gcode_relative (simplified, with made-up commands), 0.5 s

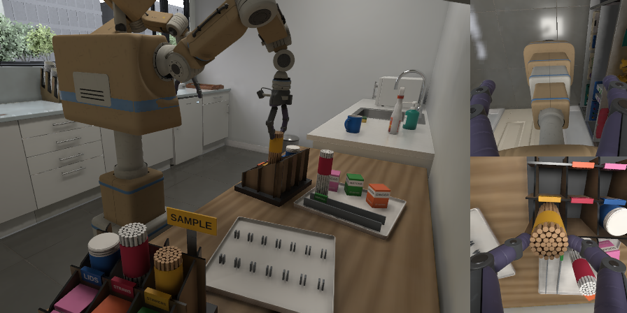R 193 -532 1075, 0 2 -100, 99 -13 0, 40, tips 0 -28 146, 0 28 147. L 348 -5 1152, 0 0 -100, 0 -100 0, 126, tips 0 75 146, 0 -74 147. Base. Camera -687 -902 1309, 81 49 -32, 53 -85 3

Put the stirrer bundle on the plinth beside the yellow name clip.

T1 G91 G1 X-0.1 Y1.3 Z-62.9 A0.0 B0.0 C0.0 S25.3
T2 G91 G1 X0.2 Y-0.4 Z0.0
